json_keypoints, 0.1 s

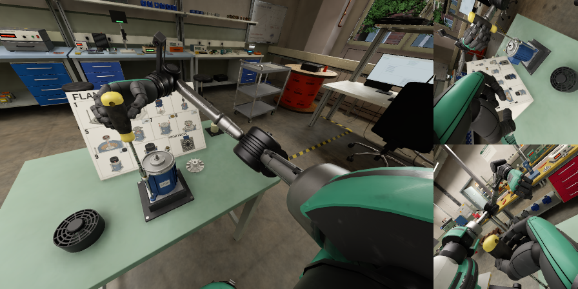R 442 -38 349, -95 29 -15, 29 96 3, 25, tips 15 25 124, 22 65 126, 4 65 125, -12 62 121, -27 61 109. L 520 232 306, 38 -5 -93, 10 100 -1, 7, tips 17 -31 107, 18 -63 108, 7 -43 74, -10 -40 66, -22 -39 60. Base. Head -33 32. Camera 137 -48 491, 62 -47 -63, -55 -83 8
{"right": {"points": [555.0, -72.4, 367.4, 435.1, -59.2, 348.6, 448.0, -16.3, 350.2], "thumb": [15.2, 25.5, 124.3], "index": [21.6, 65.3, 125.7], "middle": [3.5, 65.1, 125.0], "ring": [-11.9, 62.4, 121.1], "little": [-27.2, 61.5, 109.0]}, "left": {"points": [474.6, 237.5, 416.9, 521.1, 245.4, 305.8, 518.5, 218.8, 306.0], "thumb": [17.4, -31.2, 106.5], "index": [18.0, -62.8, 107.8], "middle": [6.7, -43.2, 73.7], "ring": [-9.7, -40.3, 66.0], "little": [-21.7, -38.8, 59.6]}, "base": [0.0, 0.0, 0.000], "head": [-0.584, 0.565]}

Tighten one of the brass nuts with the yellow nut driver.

{"right": {"points": [554.3, -76.2, 363.7, 436.6, -54.7, 345.8, 445.5, -26.1, 346.9], "thumb": [21.2, 64.5, 107.2], "index": [20.4, 43.9, 117.8], "middle": [4.8, 52.7, 119.9], "ring": [-12.1, 57.1, 119.0]}, "left": {"points": [474.8, 236.6, 417.2, 521.4, 244.6, 306.1, 518.7, 217.9, 306.3], "thumb": [17.3, -30.4, 106.5], "index": [17.6, -62.1, 107.7], "middle": [6.7, -43.3, 73.8], "ring": [-9.7, -40.1, 65.4], "little": [-21.6, -38.8, 59.6]}, "base": [0.0, 0.1, 0.000]}
